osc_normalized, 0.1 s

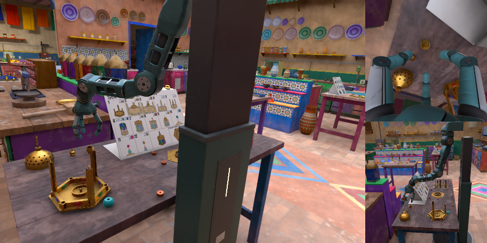R 466 205 108, -1 0 -100, -100 -3 1, 65, tips 0 -41 153, 35 20 153, -35 20 153. Base. Camera -510 505 466, 71 -64 -29, -66 -75 6

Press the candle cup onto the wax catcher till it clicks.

[0.009, -0.018, -0.052, 0.000, -0.004, 0.008, 0.12, 0.000, 0.000, 0.000, 0.000, 0.000, 0.000, 0.000, 0.000, 0.000, 0.000, 0.000, 0.000]
